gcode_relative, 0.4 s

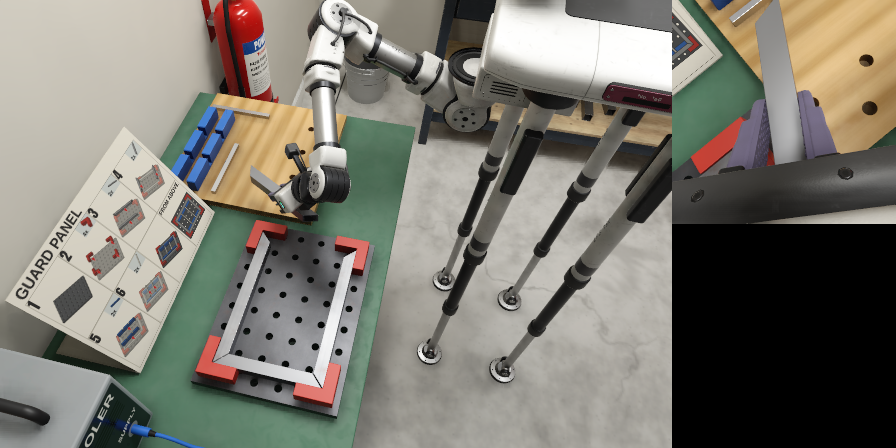R 609 305 117, 65 -31 -70, -43 -90 0, 25. Base. Camera 280 952 999, 16 -55 -82, -96 -29 0

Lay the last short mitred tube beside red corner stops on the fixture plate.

G91 G1 X-37.9 Y31.0 Z-0.5 A0.1 B0.0 C15.6 S0.0
